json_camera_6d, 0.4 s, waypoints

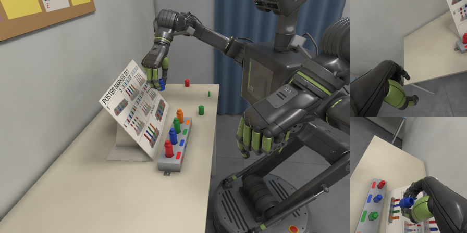R -53 -116 821, 8 84 54, -55 49 -68, 20, tips 15 29 124, 24 65 125, 6 63 125, -10 43 56, -22 42 51. L 164 64 434, 9 84 54, 99 -14 6, 27, tips 15 -17 125, 15 -75 125, 6 -44 74, -10 -41 66, -21 -39 59. Base. Camera 599, -8 -84 -53
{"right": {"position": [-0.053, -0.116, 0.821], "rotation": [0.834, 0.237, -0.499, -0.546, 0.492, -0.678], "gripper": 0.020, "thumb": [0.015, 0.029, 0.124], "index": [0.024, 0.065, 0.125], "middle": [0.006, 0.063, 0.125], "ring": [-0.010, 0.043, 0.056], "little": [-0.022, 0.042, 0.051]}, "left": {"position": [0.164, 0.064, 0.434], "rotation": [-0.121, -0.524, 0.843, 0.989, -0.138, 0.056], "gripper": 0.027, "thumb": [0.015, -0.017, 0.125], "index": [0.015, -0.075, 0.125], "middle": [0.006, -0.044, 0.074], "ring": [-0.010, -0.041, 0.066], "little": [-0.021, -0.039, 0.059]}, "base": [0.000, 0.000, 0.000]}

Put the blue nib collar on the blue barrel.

{"right": {"position": [-0.020, -0.003, 0.829], "rotation": [0.967, 0.057, -0.248, -0.239, 0.539, -0.807], "gripper": 0.005, "thumb": [0.016, 0.045, 0.119], "index": [0.023, 0.058, 0.123], "middle": [0.006, 0.055, 0.122], "ring": [-0.010, 0.044, 0.055], "little": [-0.021, 0.041, 0.051]}, "left": {"position": [0.163, 0.064, 0.434], "rotation": [-0.121, -0.524, 0.843, 0.989, -0.138, 0.056], "gripper": 0.027, "thumb": [0.015, -0.017, 0.125], "index": [0.015, -0.076, 0.125], "middle": [0.006, -0.044, 0.074], "ring": [-0.010, -0.041, 0.065], "little": [-0.021, -0.039, 0.059]}, "base": [0.000, 0.000, 0.000]}
